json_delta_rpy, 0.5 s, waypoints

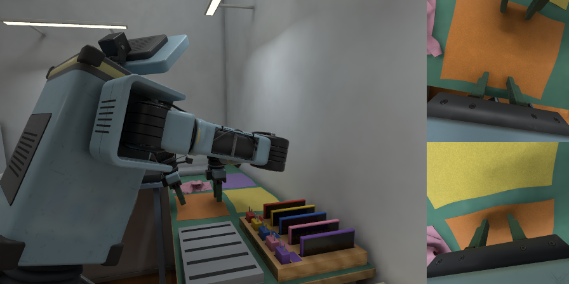R 455 -75 827, 0 1 -100, -55 -84 0, 41. L 339 10 829, 25 -18 -95, -55 -83 1, 39. Base. Camera -209 -712 1176, 71 69 -13, 70 -72 -3

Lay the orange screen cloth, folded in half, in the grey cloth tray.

{"right": {"position": {"x": 0.0, "y": 0.3, "z": -15.6}, "rotation": {"roll": 0.1, "pitch": -0.1, "yaw": 0.1}}, "left": {"position": {"x": -0.4, "y": 0.2, "z": -14.3}, "rotation": {"roll": -0.1, "pitch": -0.1, "yaw": 0.0}}}
